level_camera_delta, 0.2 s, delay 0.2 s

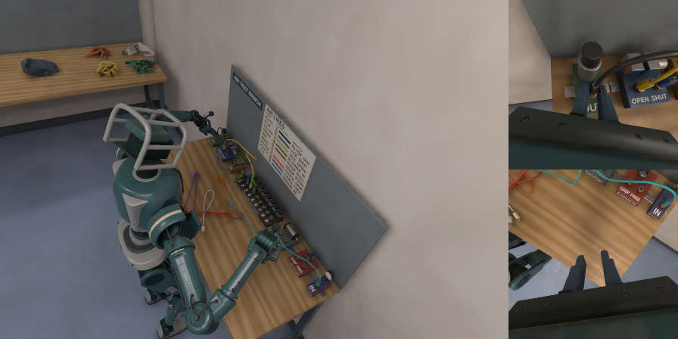R 166 1056 597, 8 96 27, 96 0 -28, 27. L -83 1270 1556, 68 72 13, 19 0 -98, 15. Base. Camera 1344, 9 70 71, 99 -13 0

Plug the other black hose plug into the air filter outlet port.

R500500500 L499507500500500500485 B500500500
